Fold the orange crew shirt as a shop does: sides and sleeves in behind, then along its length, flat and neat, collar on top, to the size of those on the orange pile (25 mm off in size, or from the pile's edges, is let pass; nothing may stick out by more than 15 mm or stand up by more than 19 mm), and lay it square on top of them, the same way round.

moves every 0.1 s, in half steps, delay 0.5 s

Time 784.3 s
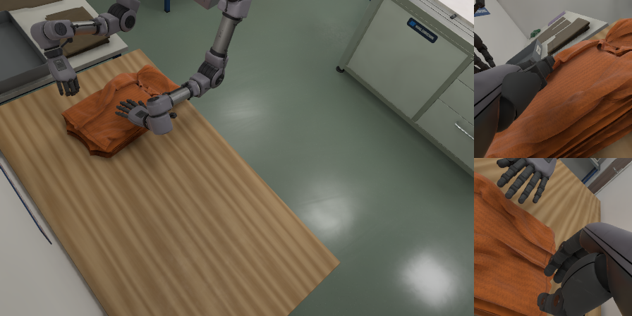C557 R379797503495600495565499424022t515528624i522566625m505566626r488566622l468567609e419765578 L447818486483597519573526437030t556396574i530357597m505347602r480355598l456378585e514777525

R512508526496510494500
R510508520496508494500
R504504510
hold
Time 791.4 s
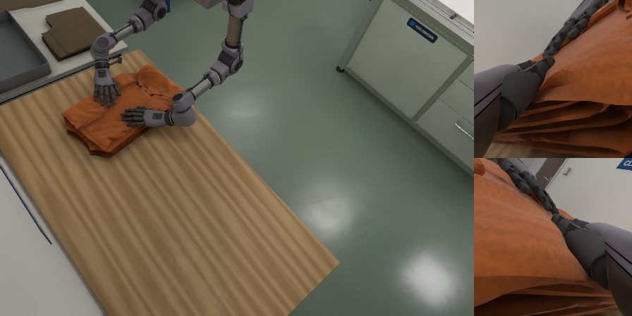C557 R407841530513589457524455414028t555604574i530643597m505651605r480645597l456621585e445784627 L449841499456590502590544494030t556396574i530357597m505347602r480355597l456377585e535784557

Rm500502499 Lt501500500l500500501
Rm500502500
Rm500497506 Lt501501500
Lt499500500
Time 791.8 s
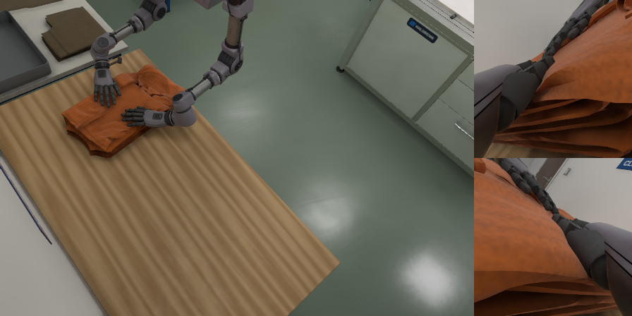C557 R406841530513589457524455414029t555604574i530643597m505653601r480645597l456622585e445784627 L449841499456590502590544494029t555396574i530357597m505347602r480355597l456378585e535784557

hold
Rt499500500
Lt498499501l500500499
Rt498500500 Lt500500501
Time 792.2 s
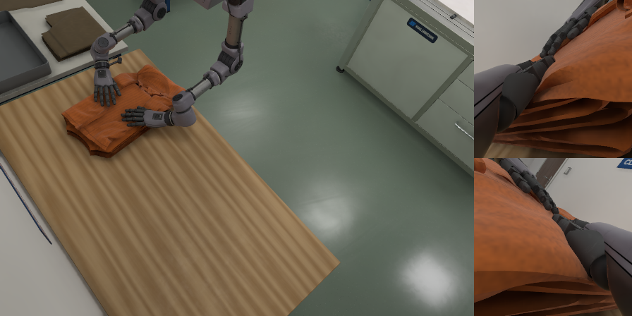C557 R407841530513590457524456414031t555604574i530643597m505657597r480645597l456622585e445784627 L449841499456590502590544494029t557396574i530357597m505347602r480355597l456378585e535784557

Rt498501501
Rt497501501r500499501
R502498500 L500496500t501500499
R502486500t498500500 L500486500l500500501
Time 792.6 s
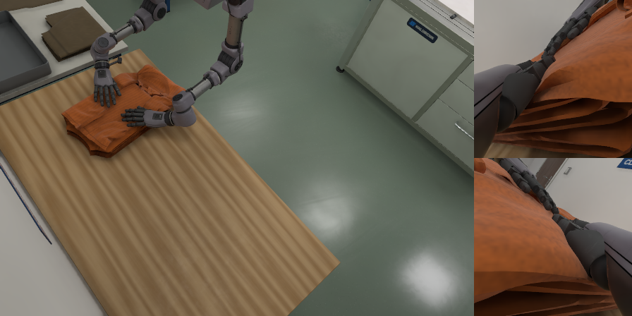C557 R407841530513590457524456414029t555604574i530643597m505654601r480645597l456622585e445784627 L449841499456590502590544494029t555396574i530357597m505347602r480355597l456378586e535784557

R500476500r500500501 L500476500t500500499
R500472500t502500499 L500470500
R500470500t504500500r500500499 L500468500
R500470500t504499500 L500470502
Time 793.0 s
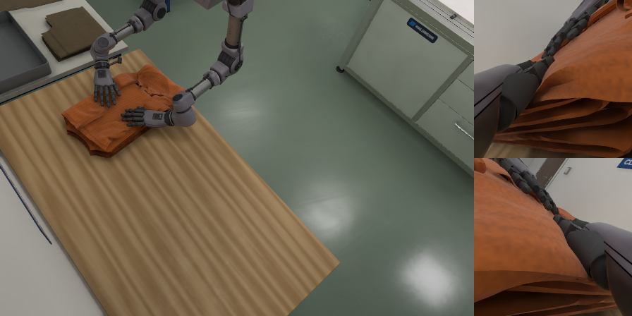C557 R407841530513590457524456414029t553605575i530643597m505654601r480645597l456622585e445784627 L449841499456590502590544494030t556396575i530357597m505347602r480355597l456378585e535784557

R498468500502500502500 L500470500500502498500l500500499
R494468498506496504500t496501500r500499500 L500468494500504494500
R488464496512494504500t497501500r500499500 L500462486498506488500l500500499
R482456494516492506500t502500500r500503496 L498456482498508484500
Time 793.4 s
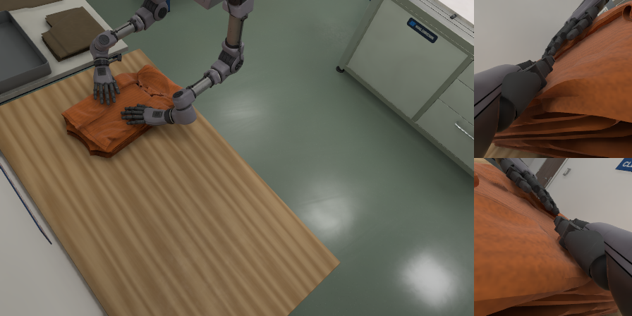C557 R407836530513590458524456414029t552605574i530643597m505654601r480645598l456622585e446784628 L449836499456590502590544494029t556396574i530357597m505347602r480355598l456378585e536784558

R480450496518492506500t503499500 L498452482498508482500
R478446498518492506500 L500446480496508480500
R478444498520490508500t497501500 L500442480496510478500
R478442496522490508500t498501500 L500442478498510476500l500500501
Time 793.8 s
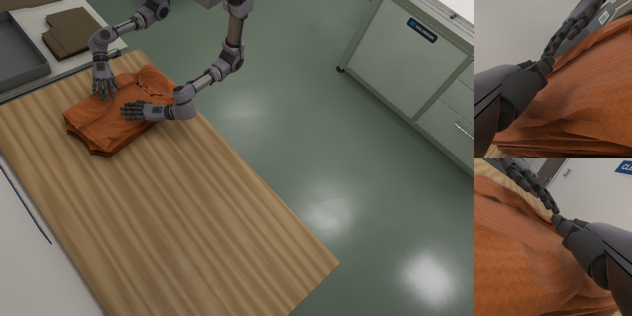C557 R406829531512591461527459413029t553605575i530643597m505654601r480641603l456622585e447784626 L449829499459591503591541492030t556396574i530357597m505347602r480355598l456378585e534784558

R478444494522490508500t501500500 L500444478498510478500
R478446494520490508500t501500500 L500446480496510478500
R482450496518490508500t501500500 L500450482496508480500
R484458498516492506500t502499500 L500458486498508484500
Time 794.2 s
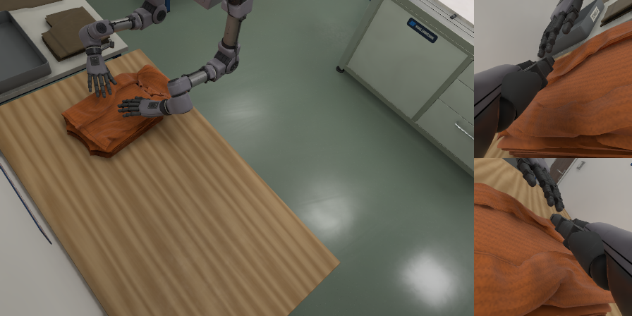C557 R402820531509596472533470410030t556604575i530643597m505654601r480641602l456622585e445784620 L449820495471596503595529486030t556396574i530357597m505347602r480355598l456378585e529784555

R488470498512494504500t499500500 L500470490500506488500
R494484500 L498484494500502492500
Rt499500500
hold
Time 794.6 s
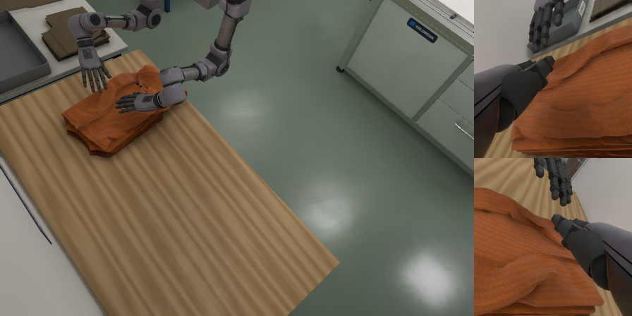C557 R396806530504599489542489410029t556604575i530643597m505654601r480641602l456622585e439782605 L450806490489599501597511477030t556396574i530357597m505347602r480355598l456378586e516783546

hold
R494504488500502500500 L492504494500498502500
R488508478498504498500 L482508486500496504500
R486510472496506498500 L474510478500494504500
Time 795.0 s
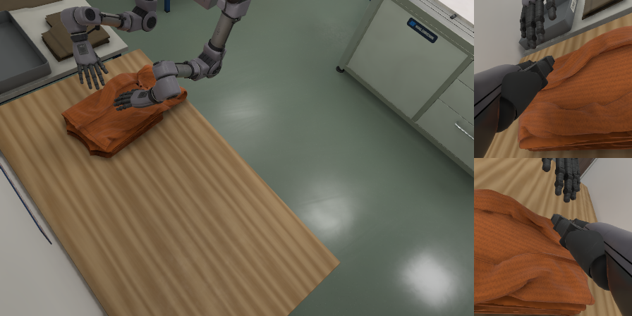C557 R394801530502600496545496411029t555604574i530643597m505654601r480641602l456622585e437780601 L450800488497600501597503474030t556396574i530357597m505347602r480355598l456378586e511781543

R484512470496508500500 L472512478500494504500
R486512472498508500500 L474512480500494504500
R488508476498506498500 L480510484500494502500
R492504486 L488504490
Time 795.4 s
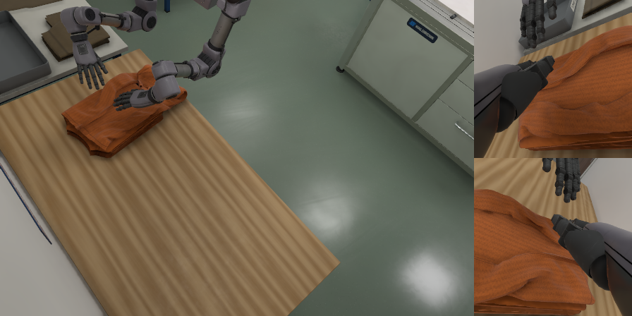C557 R394801530502600496545496411030t555604574i530643597m505654601r480641602l456622585e436780600 L450801488496600501597504475030t556396574i530357597m505347602r480355598l456378586e511781543

hold
hold
hold
R498518488492502498500 L490518494502498508500
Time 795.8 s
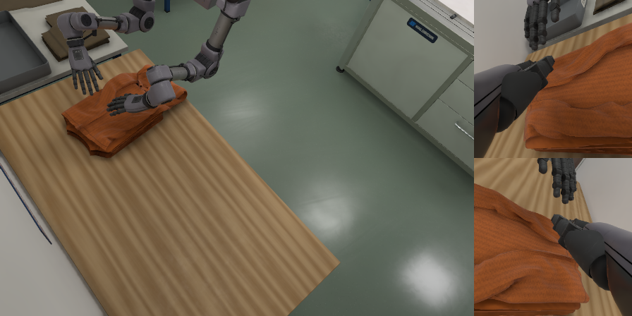C557 R390804523503600494539494408030t555604574i530643597m505654601r480641602l456622585e433779597 L443804483494600501598507480030t556396574i530357597m505347602r480355598l456378586e507780540

R494536476486504496500 L478536488502494514500
R494544474484506494500 L476544488502494516500
R492542474484506494500 L476542488502496518500
R492542472484506496500 L476542486502494518500
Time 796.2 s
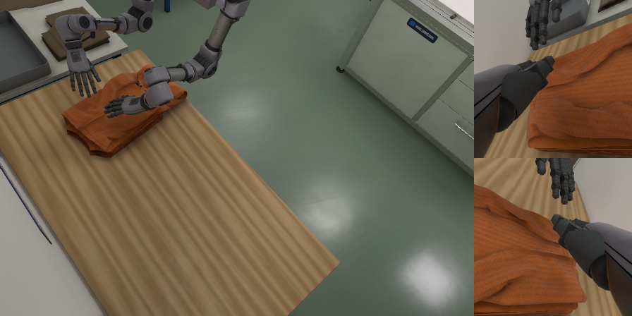C557 R390804522503600494539493408030t555604574i530643597m505654601r480642602l456622585e433779597 L442804482493600501598507481030t556396574i530357597m505347602r480355598l456378586e507780540

R492544472484506496500 L474542484502494518500
R492542474484506494500 L474540486500494518500
R492542472482504494500 L474542486500494518500
R494542472482504496500 L476542488502496518500
